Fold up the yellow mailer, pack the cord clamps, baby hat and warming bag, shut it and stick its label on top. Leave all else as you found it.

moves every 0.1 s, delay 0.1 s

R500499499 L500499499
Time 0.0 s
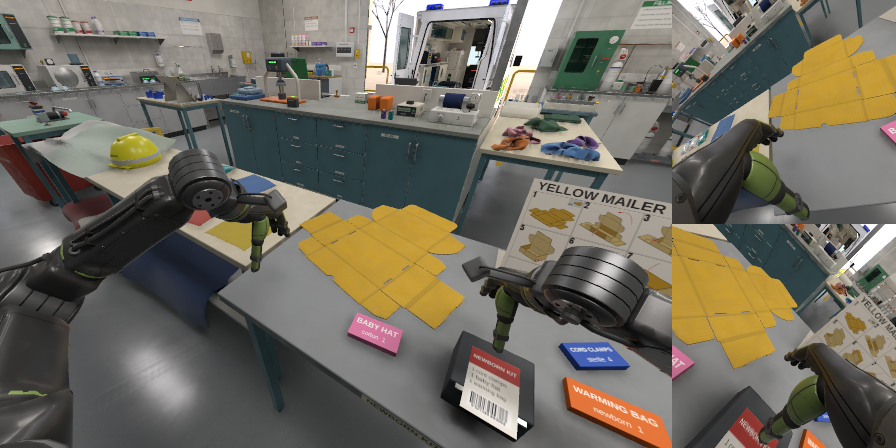C534 R571597322500600500531500595096t515488623i521606624m504606625r487607622l472604602e620575253 L465583353500600500469500405096t515512623i521394624m504394625r487393622l472396602e394570305 E519534

R500497499 L500497499
R500492499e500493500 L500492499e500493500
R500485499e500485499 L501484499e500485500
R501478499e500478499 L501477499e500478500
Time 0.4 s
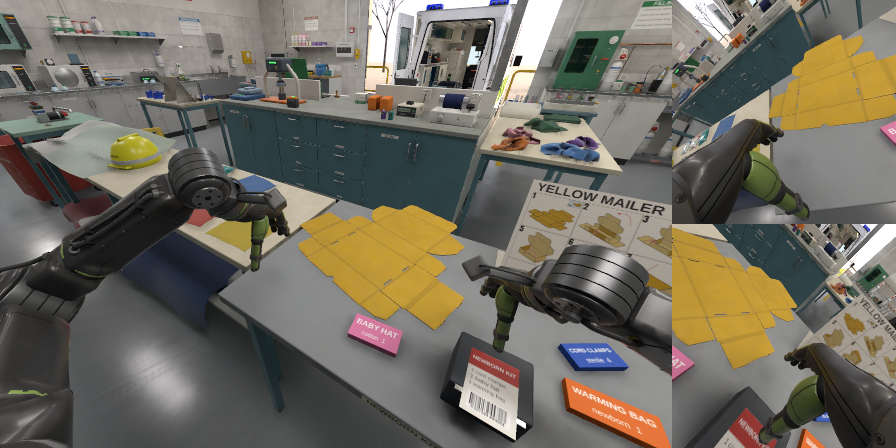C534 R571597322500600500531500595096t515488623i521606624m504606625r487607622l472604602e620575253 L465583353500600500469500405096t515512623i521394624m504394625r487393622l472396602e394570305 E519534

R501474499e500476500 L501474498e501476501
R500469499e500474502 L500470498e502475502
R500471499e500474502 L500470499e502476502
R500476498e500477500 L500475499e501477501
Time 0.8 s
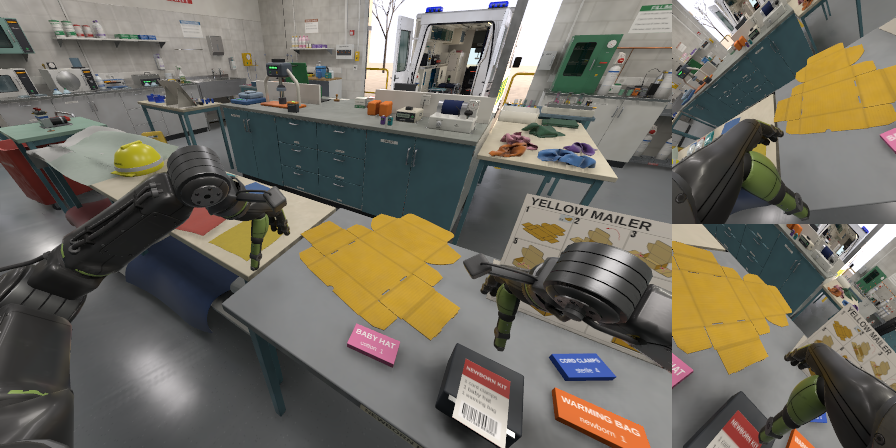C534 R571595322500600500531500595096t515488623i521606624m504606625r487607622l472604602e620574254 L465581353500600500469500405096t515512623i521394624m504394625r487393622l472396602e395569306 E519534

R500478498e500479500 L500478499e500478500
R500478499e500479500 L500478499e500479500
R500478499e500479500 L500478499e500479500
R500479499e500479500 L500479498e500479500
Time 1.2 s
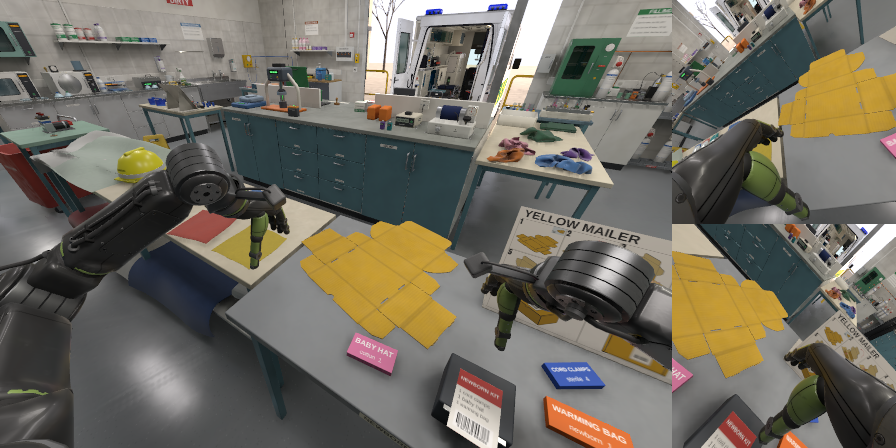C534 R571595322500600500531500595096t515488623i521606624m504606625r487607622l472604602e620574254 L465581353500600500469500405096t515512623i521394624m504394625r487393622l472396602e395569305 E519534

R500480499e500480500 L500480498e500480500
R500480499e500481500 L501480499e500481500
R500483498e500483498 L501483499e499481499
R500490498e500488498 L500489499e499487499
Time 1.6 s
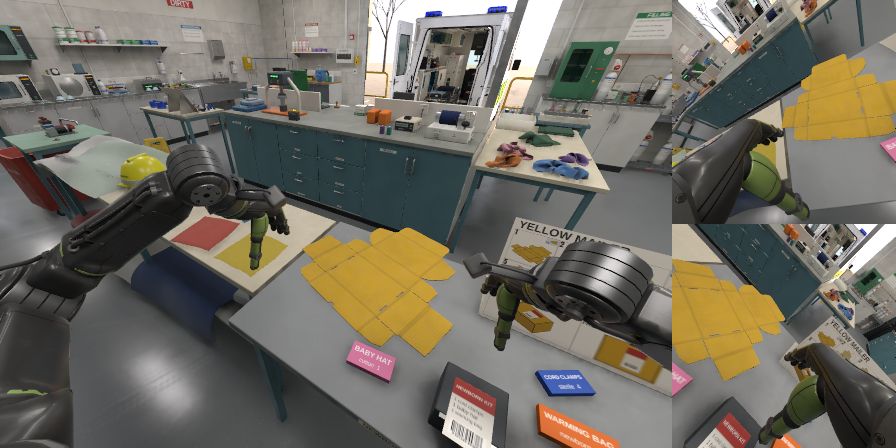C534 R571596322500600500531500595096t515488623i521606624m504606625r487607622l472604602e620574253 L465582353500600500469500405096t515512623i521394624m504394625r487393622l472396602e394569305 E519534

L500496498
hold
hold
hold
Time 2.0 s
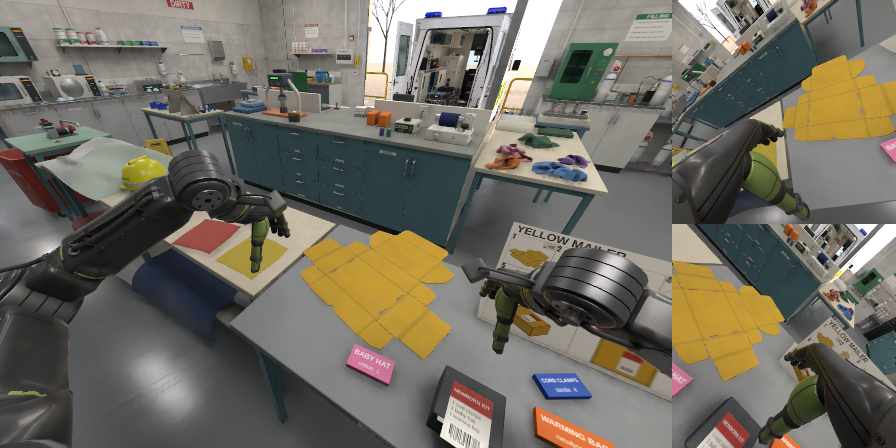C534 R571597321500600500531500595096t515488623i521606624m504606625r487607622l472604602e620575253 L465583353500600500469500405096t515512623i521394624m504394625r487393622l472396602e394570304 E519534

R501498499
E495500
E476500
E447500
E414500
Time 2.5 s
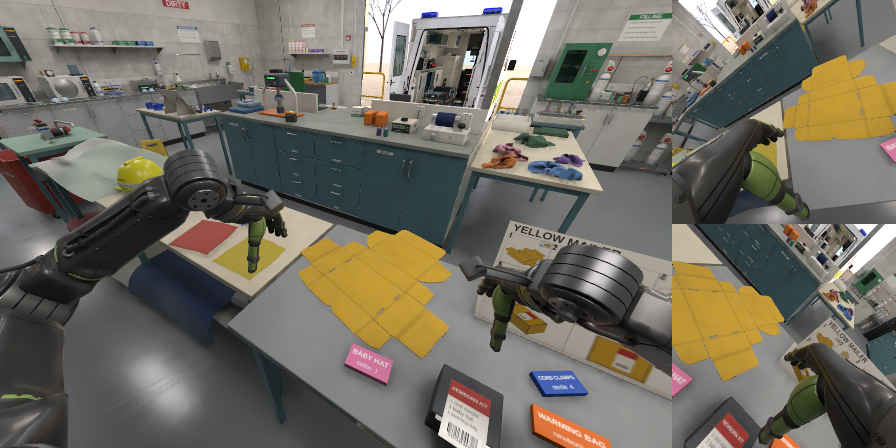C534 R566597325500600500526500597096t515488623i521606624m504606625r487607622l472604602e618575259 L458583351500600500474500403096t515512623i521394624m504394625r487393622l472396602e390570299 E516534

E385500
E363500
E350500
E348500
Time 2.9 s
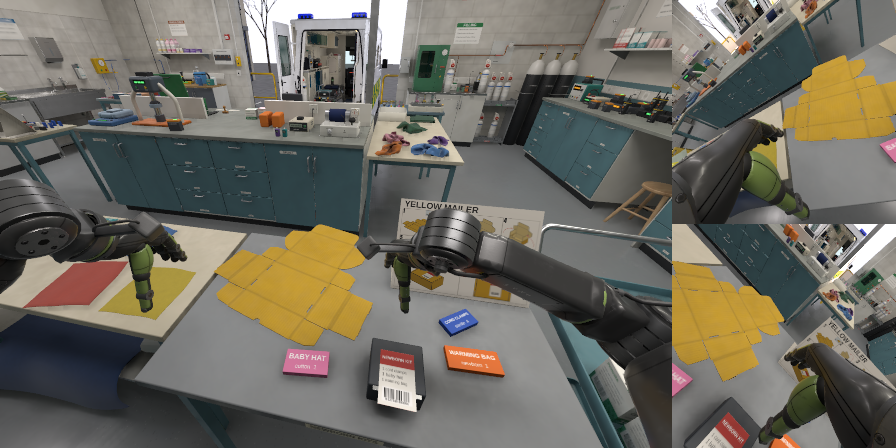C534 R513597345500600500478500598096t515488623i521606624m504606625r487607622l472604602e590575311 L405583317500600500522500403096t515512623i521394624m504394625r487393622l472396602e369570239 E488534

E358500
E378500
E407500
E441500
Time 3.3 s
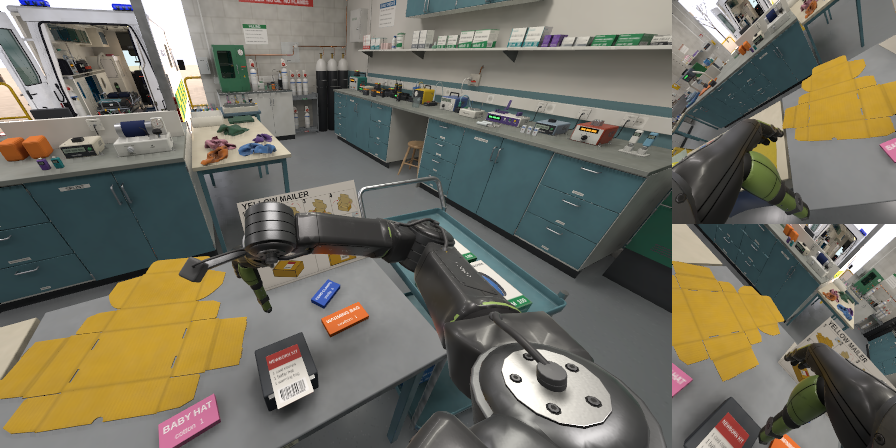C534 R445597333500600500427500568096t515488623i521606624m504606625r487607622l472604602e528575347 L371583249500600500573500432096t515512623i521394624m504394625r487393622l472396602e385570165 E454534

hold
hold
hold
hold
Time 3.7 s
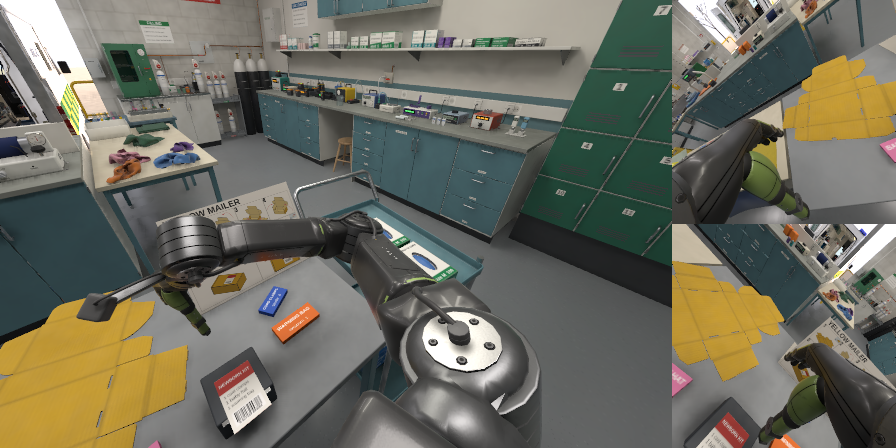C534 R430597323500600500418500557096t515488623i521606624m504606625r487607622l472604602e510575350 L370583230500600500582500443096t515512623i521394624m504394625r487393622l472396602e396570149 E445534

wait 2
E501500
E513504
E539514
E573526
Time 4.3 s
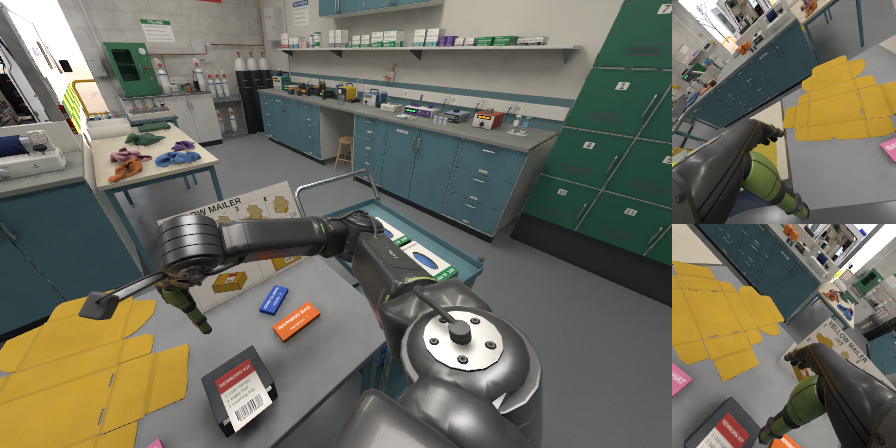C535 R435597327500600500421500561096t515488623i521606624m504606625r487607622l472604602e516574350 L370583237500600500580500439096t515512623i521394624m504394625r487393622l472396602e392569154 E448535

E605538
E627546
E636550
E631548
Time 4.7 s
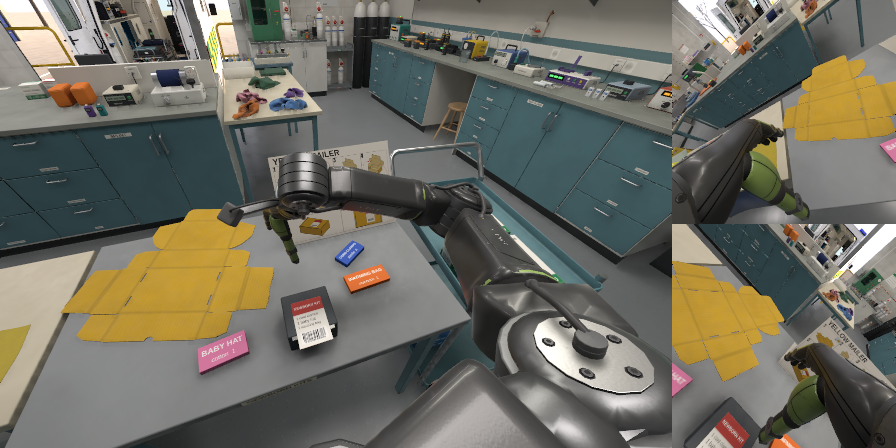C545 R489593348500600500458500591096t515488623i521606624m504606625r487607622l472604602e571570330 L389579298500600500542500409096t515512623i521394624m504394625r487393622l472396602e370565215 E476545

E611541
E579529
hold
hold
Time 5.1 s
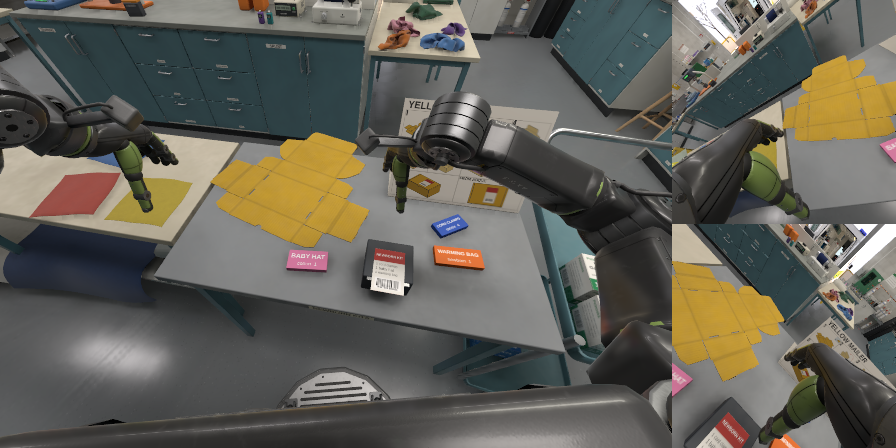C553 R535590345500600500497500600096t515488623i521606624m504606625r487607622l472604602e604568297 L424576338500600500503500400096t515512623i521394624m504394625r487393622l472396602e374563269 E499554

hold
hold
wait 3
B501502498
B504510493
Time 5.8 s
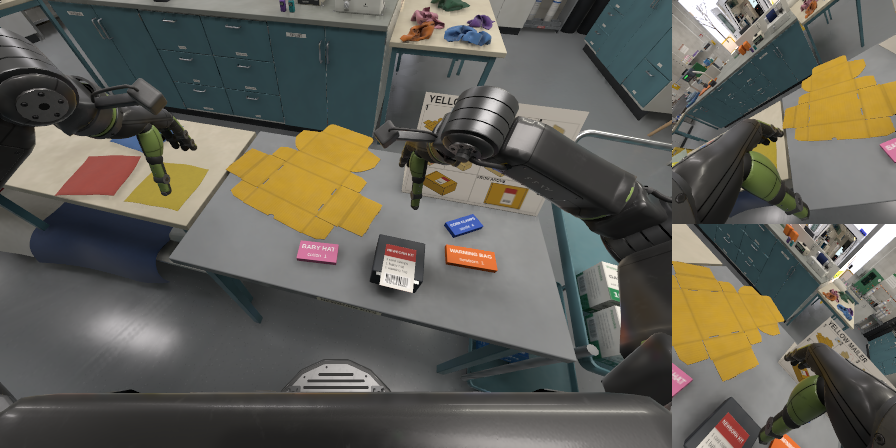C554 R538590344500600500499500600096t515488623i521606624m504606625r487607622l472604602e605568295 L426576340500600500501500400096t515512623i521394624m504394625r487393622l472396602e375563272 E500554

B508522484
B512533475
B516543467
B519550462
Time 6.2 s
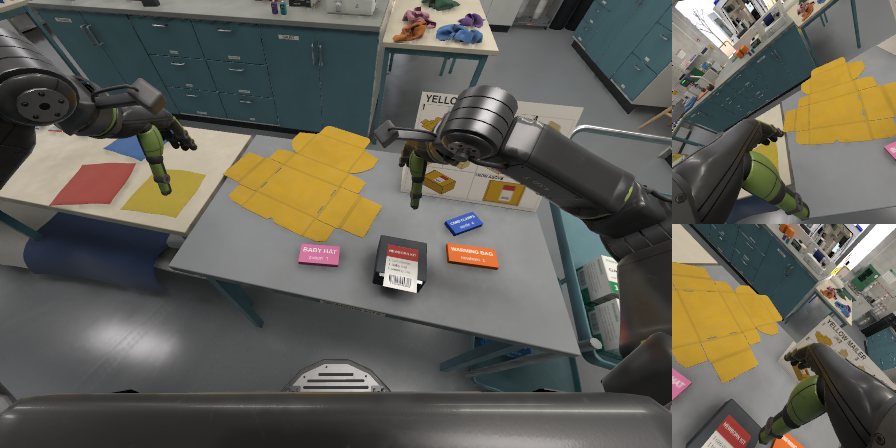C553 R537590345500600500499500600096t515488623i521606624m504606625r487607622l472604602e601568295 L426576340500600500501500400096t515512623i521394624m504394625r487393622l472396602e371563274 E500554

B522555459
B522556458
B522555458
B520551461
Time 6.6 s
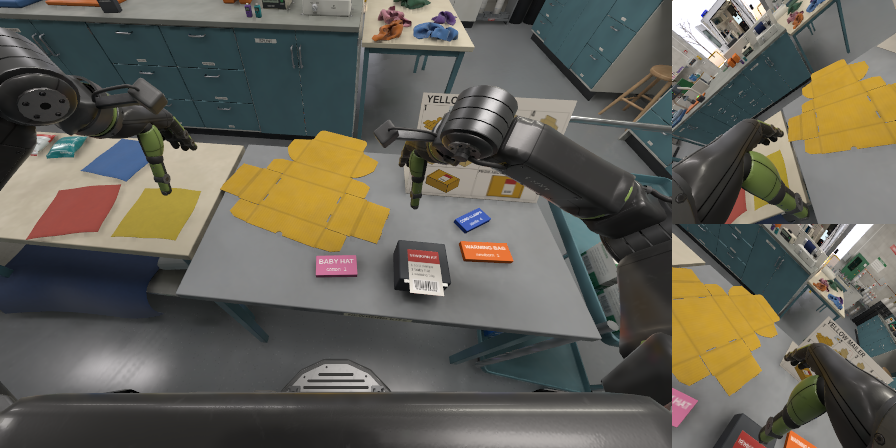C554 R538590345500600500499500600096t515488623i521606624m504606625r487607622l472604602e604568294 L427576340500600500501500400096t515512623i521394624m504394625r487393622l472396602e373563275 E500554

B517544466
B514536472
B510526480
B505514490
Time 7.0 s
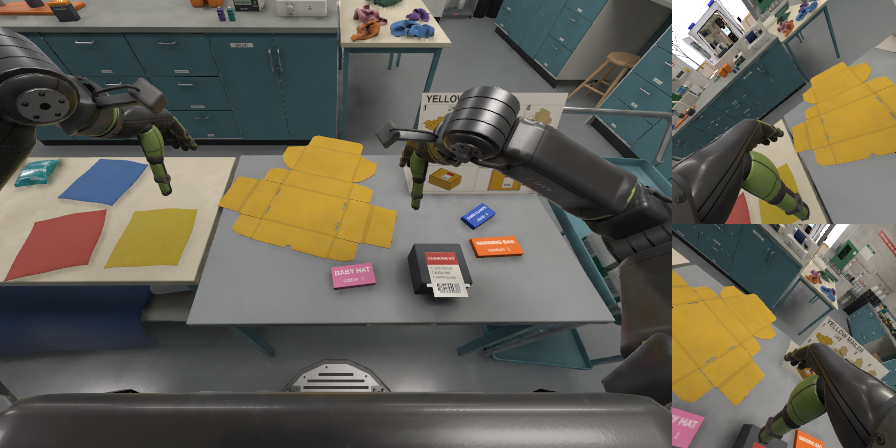C554 R538590344501600500499500600096t515488623i521606624m504606625r487607622l472604602e607567294 L427576340500600500501500400096t515512623i521394624m504394625r487393622l472396602e376563273 E500554

hold
hold
hold
hold
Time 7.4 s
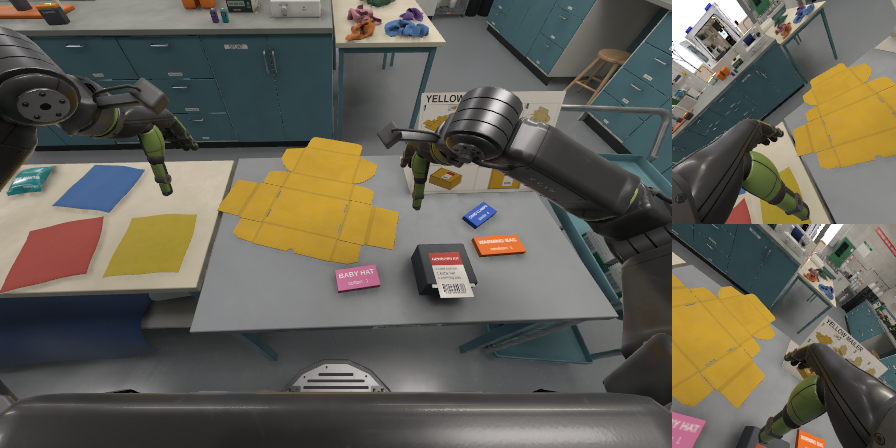C554 R538590344500600500499500600096t515488623i521606624m504606625r487607622l472604602e606568294 L427576340500600500501500400096t515512623i521394624m504394625r487393622l472396602e375563272 E500554

hold
hold
hold
hold
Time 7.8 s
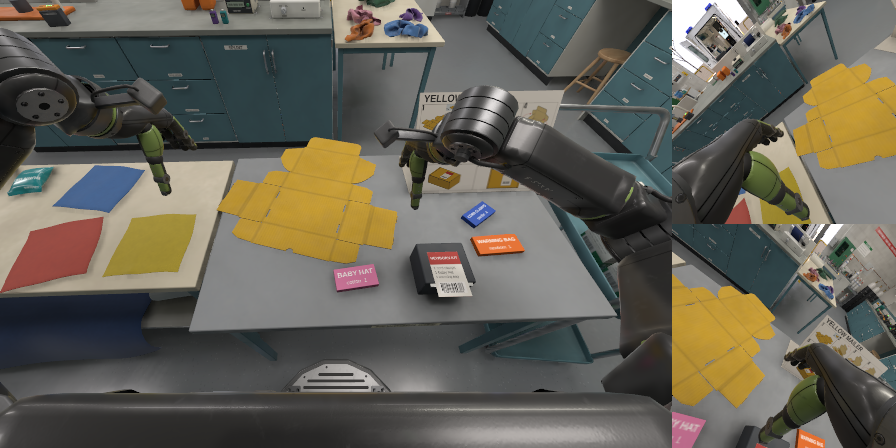C554 R538590344500600500499500600096t515488623i521606624m504606625r487607622l472604602e606568294 L427576340500600500501500400096t515512623i521394624m504394625r487393622l472396602e375563271 E500554

hold
hold
R500499499
R498500499499500502500
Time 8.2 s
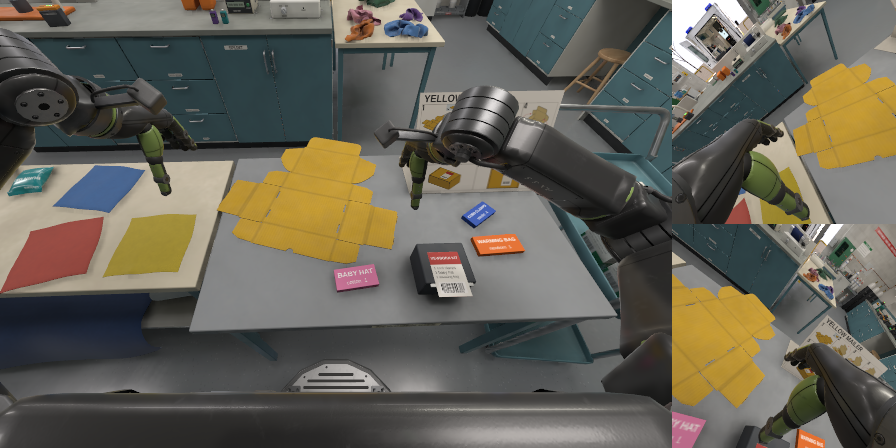C554 R538590344500600500499500600096t515488623i521606624m504606625r487607622l472604602e605568295 L426576340500600500501500400096t515512623i521394624m504394625r487393622l472396602e375563272 E500554

R495502498498501505500
R491504496497502508500e500502499
R486505494496503511500e501502499
R483505493494503514500e499504499
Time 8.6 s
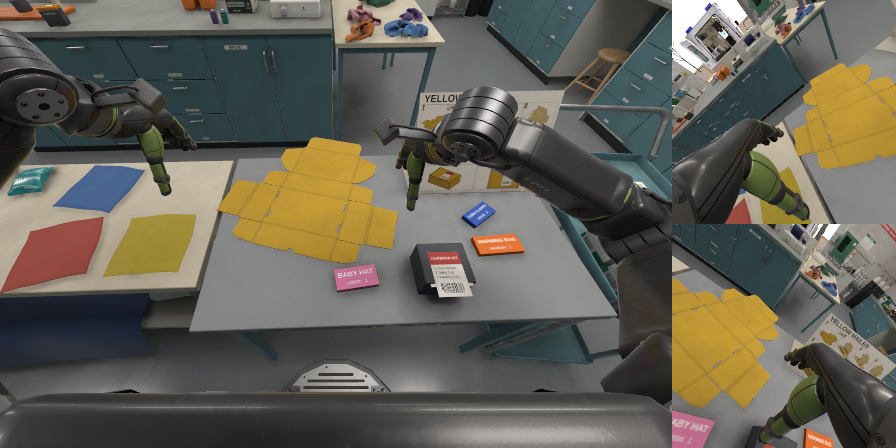C554 R534592343492600497501503600096t515488623i521606624m504606625r487607622l472604602e605568294 L427576340500600500501500400096t515512623i521394624m504394625r487393622l472396602e375563271 E500554

R479505492492504517500e500506498
R475504490490506521500e499506498
R472504488487508524500e500508497
R470502487485510526500e501509496
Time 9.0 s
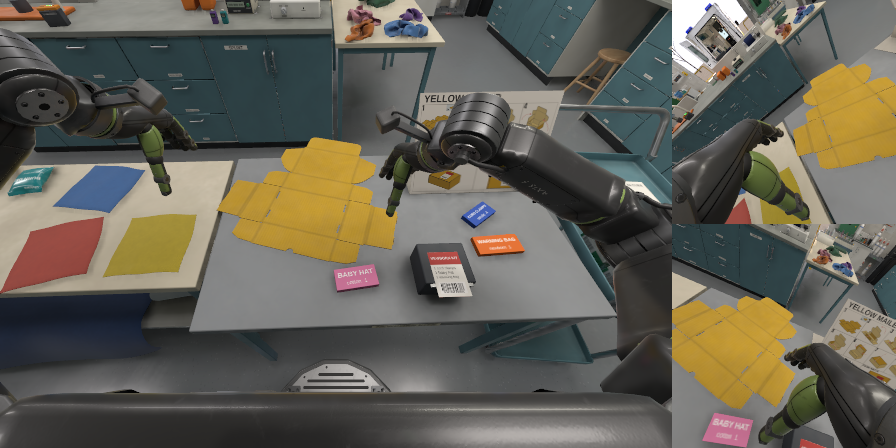C554 R523594339464592486506517598096t515488623i521606624m504606625r487607622l472604602e605571293 L427576340500600500501500400096t515512623i521394624m504394625r487393622l472396602e375563271 E500554

R469497487482512529500e499509496
R468493487478514531500e500510495
R469489488474516532500e500510495
R470484490470517534500e501511494
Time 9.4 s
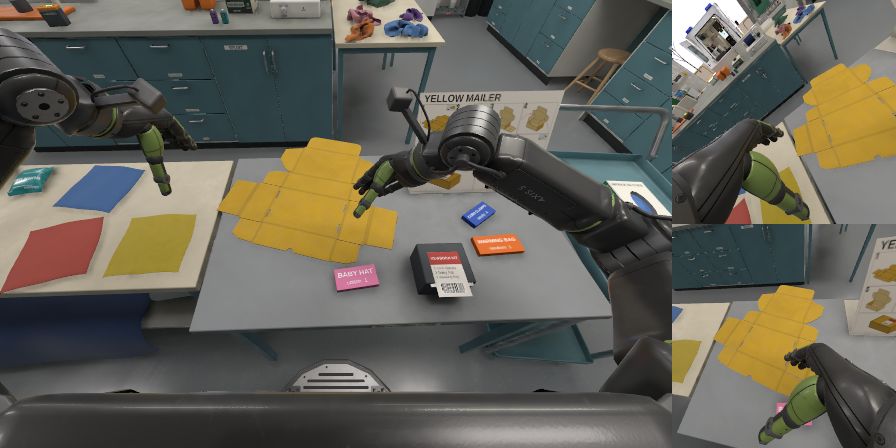C554 R508591334426562473509548587096t515488623i521606624m504606625r487607622l472604602e605575291 L427576340500600500501500400096t515512623i521394624m504394625r487393622l472396602e375563271 E500554

R473480493466519535500e501513493
R478476498462521535500e500513493
R483473504458521536500e500512493
R489472510454522537500e500512492
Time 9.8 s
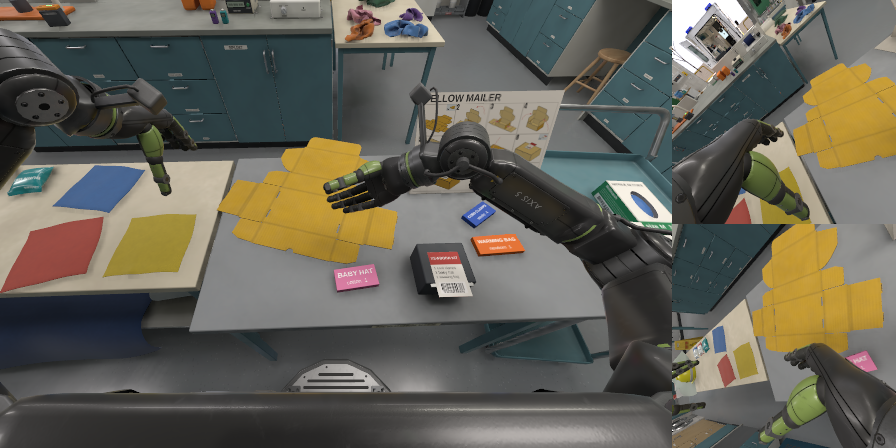C554 R496580333402502482493587549096t515488623i521606624m504606625r487607622l472604602e605580289 L426576340500600500501500400096t515512623i521394624m504394625r487393622l472396602e375563271 E500554

R496473516450521537500e500513491
R502475521447520538500e499513492
R505478524445519539500e498512493
R505482524445516539500e497510496
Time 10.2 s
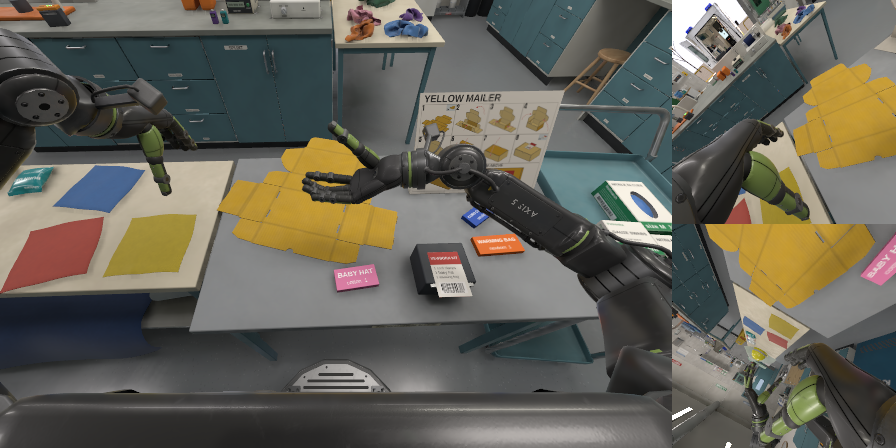C554 R495567343418453532447584489096t515488623i521606624m504606625r487607622l472604602e605585285 L426576340500600500501500400096t515512623i521394624m504394625r487393622l472396602e375563272 E500554

R503487520446513539500e495508499
R500494516449510537500e493506502
R498501512451509535500e492505504
R498509510452509532500
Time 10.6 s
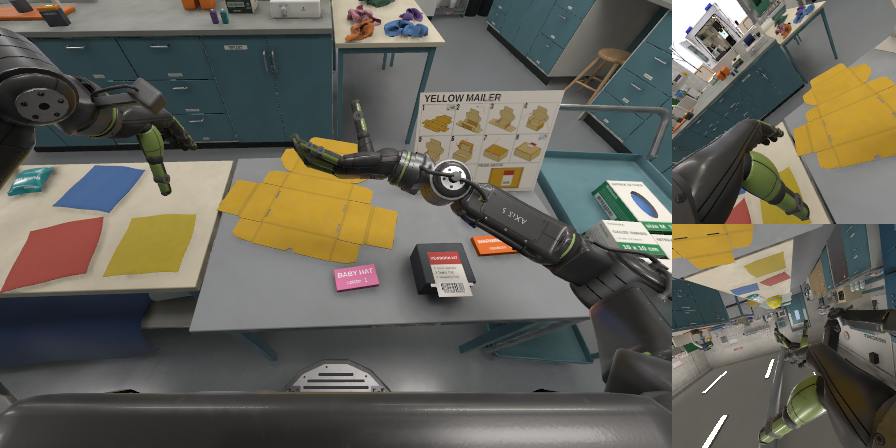C554 R497564354456462581410518460096t515488623i521606624m504606625r487607622l472604602e603588286 L427576340500600500501500400096t515512623i521394624m504394625r487393622l472396602e375563272 E500554

R498517507452509530500
R500526506452510528500e492502505
R500534502453511526500e492502505
R501539497455512523500e493501505
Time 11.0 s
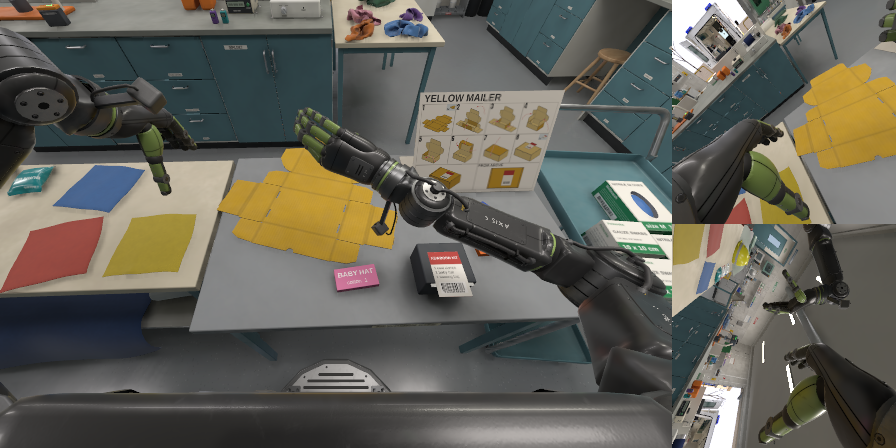C554 R498575358476513596413454484096t515488623i521606624m504606625r487607622l472604602e600589288 L427576340500600500501500400096t515512623i521394624m504394625r487393622l472396602e375563272 E500554

R502544492456513520500e493501505
R503546487458515517500e493501506
R505546482461516514500e493500506
R507545478463517511500e494500505
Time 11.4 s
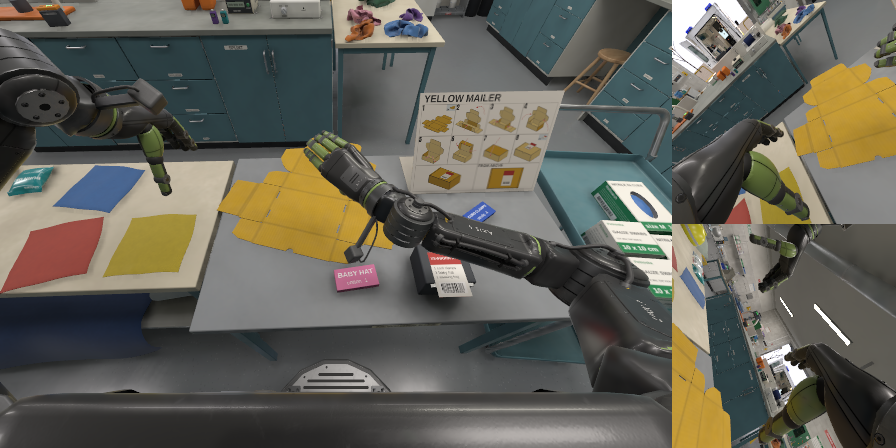C554 R498597353483563575432437537096t515488623i521606624m504606625r487607622l472604602e597589290 L427576340500600500501500400096t515512623i521394624m504394625r487393622l472396602e375563271 E500554

R508543474466517509500e495500504
R509540472470517506500e494500505
R511536472473516503500e494499505
R512531471475515501500e495499504
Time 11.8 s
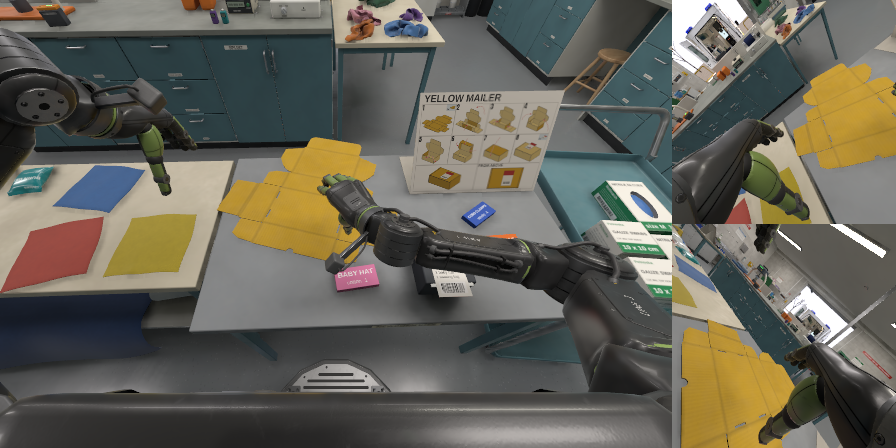C554 R502616341488590542454458578096t515488623i521606624m504606625r487607622l472604602e595589292 L427576340500600500501500400096t515512623i521394624m504394625r487393622l472396602e375563272 E500554

R513527472479515499500e495499504
R513522473482513498500e495500503
R512518476485511497500e496500503
R511515479487510497500e496500503
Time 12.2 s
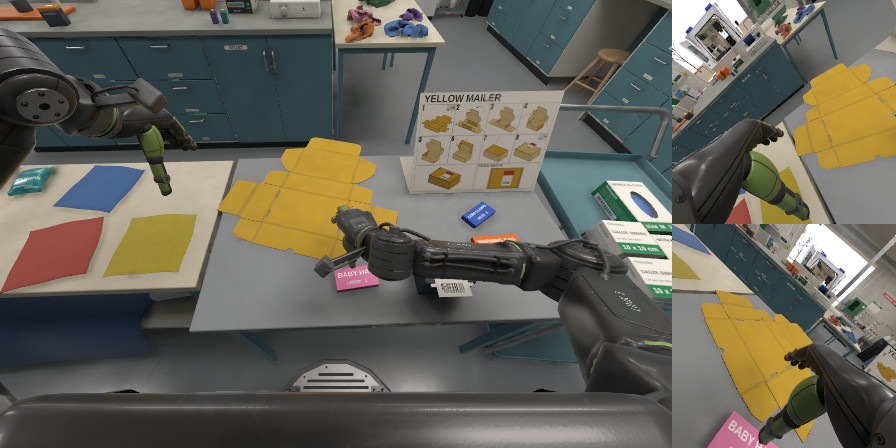C554 R507628328494599515473484595096t515488623i521606624m504606625r487607622l472604602e593590293 L427576340500600500501500400096t515512623i521394624m504394625r487393622l472396602e375563272 E500554

R510511482490509497500e497499503
R509508486493506497500e498499502
R507505490495504498500e498500501
R504502493497503499500e498500501
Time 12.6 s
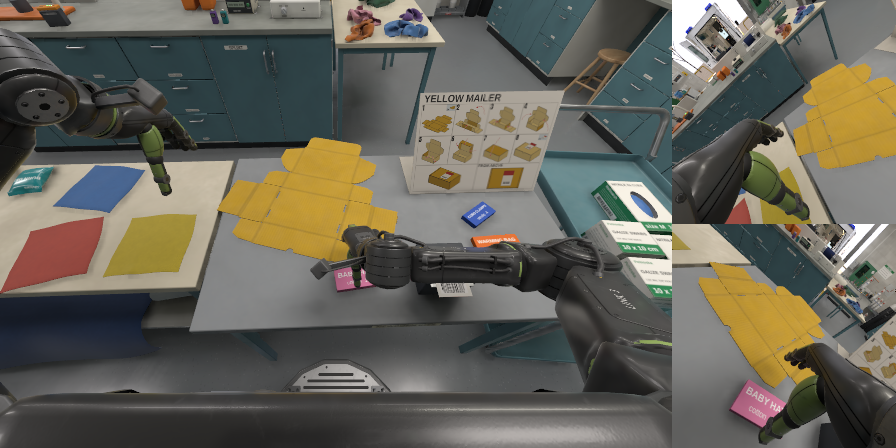C554 R511633321499600502483498599096t515488623i521606624m504606625r487607622l472604602e592590293 L427576340500600500501500400096t515512623i521394624m504394625r487393622l472396602e375563272 E500554

hold
hold
hold
hold
hold
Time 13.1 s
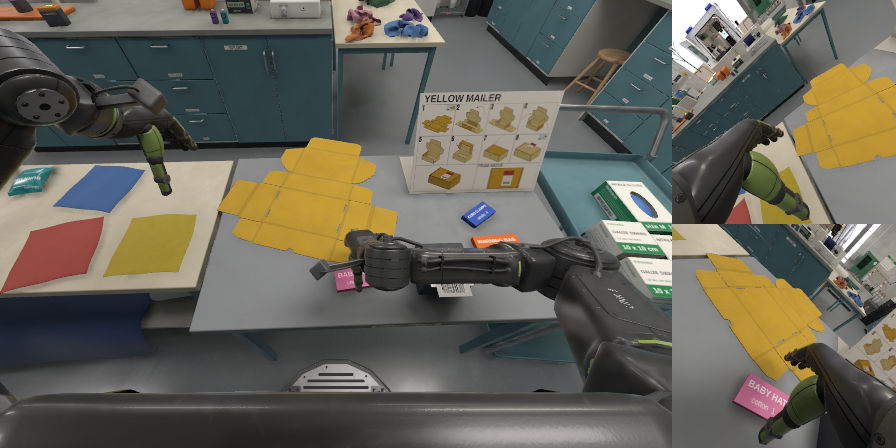C554 R512634319500600500485500599096t515488623i521606624m504606625r487607622l472604602e592590293 L427576340500600500501500400096t515512623i521394624m504394625r487393622l472396602e375563272 E500554

R502499499
hold
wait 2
R500514499t500509501i500491501m500491500r500491500l500493504
R499529499t500512501i500488501m500488500r500488500l500491505
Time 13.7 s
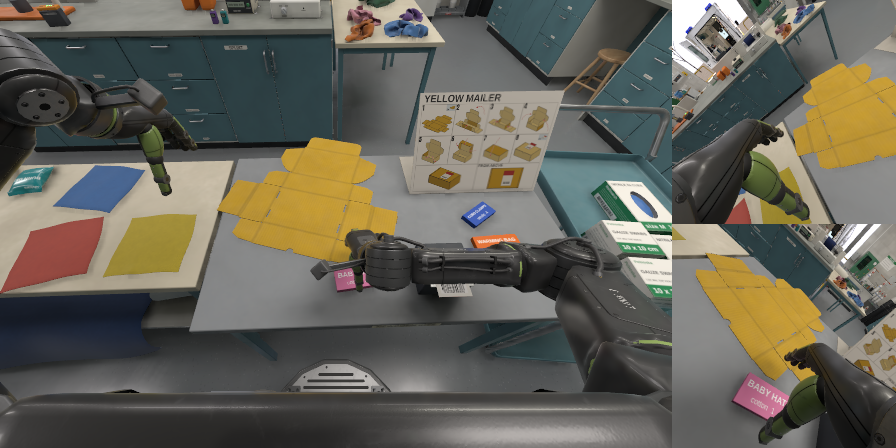C554 R512634320500600500485500599096t515488623i521605624m504606625r487606622l472604602e592590293 L427576340500600500501500400096t515512623i521394624m504394625r487393622l472396602e375563272 E500554

R499535498t500507501i500489500m500488500r500488500l501491504
R499532498t500505500i500496500m500495500r500495500l501496502e498511493
R500526499m500501500r500497500l500498501e498507495
R501518499t500508501i500498501m500499500
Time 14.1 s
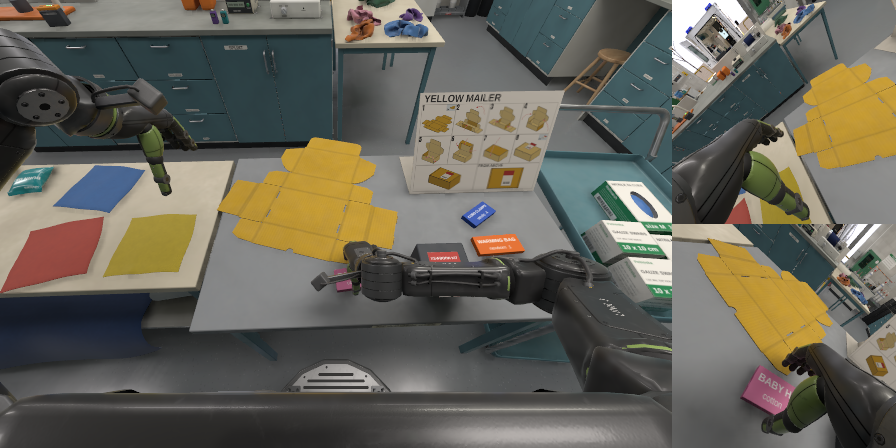C554 R511648319500600500485500599078t515499625i521593625m504593625r488593622l472595607e591595289 L427576340500600500501500400096t515512623i521394624m504394625r487393622l472396602e375563272 E500554

R501509499t500501500i500499500
Rt500505500i500496500m500497500
Rt500509500i500494500m500496500
Rt500508500m500496500r500496500l500497501
